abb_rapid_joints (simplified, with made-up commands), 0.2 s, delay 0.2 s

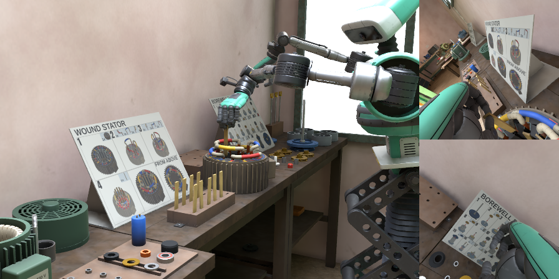R joints 143 83 -117 96 83 -80 27, 501 -473 1064, -12 3 -99, 96 -26 -12, 12, tips 18 28 107, 17 67 107, 7 43 74, -10 40 65, -22 39 59. L joints 107 -1 -101 66 68 -112 127, 566 7 958, 5 11 -99, -41 -91 -12, 0, tips 18 -37 106, 19 -52 108, 7 -45 65, -10 -43 57, -22 -41 52. Torso joints 220. Base. Camera 260 1711 1250, 21 -96 -18, -98 -21 1
T_ROB_R: MoveAbsJ [143.4,82.6,-116.7,95.7,83.3,-80.5,27.3], v10, fine, tool0;
T_ROB_R: g_MoveTo 11.9;
T_ROB_R: Set_thumb [17.6,28.1,106.6];
T_ROB_R: Set_index [17.3,66.7,107.3];
T_ROB_R: Set_middle [6.6,43.1,73.7];
T_ROB_R: Set_ring [-9.6,40.2,65.5];
T_ROB_R: Set_little [-21.5,39.2,59.2];
T_ROB_L: MoveAbsJ [107.0,-1.5,-101.0,66.5,68.4,-112.2,127.4], v10, fine, tool0;
T_ROB_L: g_MoveTo 0.0;
T_ROB_L: Set_thumb [17.8,-37.3,106.2];
T_ROB_L: Set_index [19.0,-52.4,108.5];
T_ROB_L: Set_middle [6.8,-45.0,64.7];
T_ROB_L: Set_ring [-10.0,-42.6,57.3];
T_ROB_L: Set_little [-21.7,-41.4,51.8];
Set_torso [219.9];
Set_base [0.0,0.0,0.0];

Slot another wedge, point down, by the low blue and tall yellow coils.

T_ROB_R: MoveAbsJ [143.4,82.5,-116.6,95.6,83.4,-80.5,27.2], v10, fine, tool0;
T_ROB_R: g_MoveTo 12.1;
T_ROB_R: Set_thumb [17.1,27.7,106.7];
T_ROB_R: Set_index [17.2,66.6,107.3];
T_ROB_R: Set_middle [6.6,43.2,73.6];
T_ROB_R: Set_ring [-9.6,40.2,65.3];
T_ROB_R: Set_little [-21.3,39.2,58.9];
T_ROB_L: MoveAbsJ [106.9,-1.8,-103.2,66.3,69.6,-110.5,128.4], v50, fine, tool0;
T_ROB_L: g_MoveTo 0.4;
T_ROB_L: Set_thumb [18.6,-40.3,104.0];
T_ROB_L: Set_index [19.6,-49.0,106.7];
T_ROB_L: Set_middle [6.8,-45.1,64.6];
T_ROB_L: Set_ring [-10.0,-42.8,57.3];
T_ROB_L: Set_little [-21.4,-41.4,51.7];
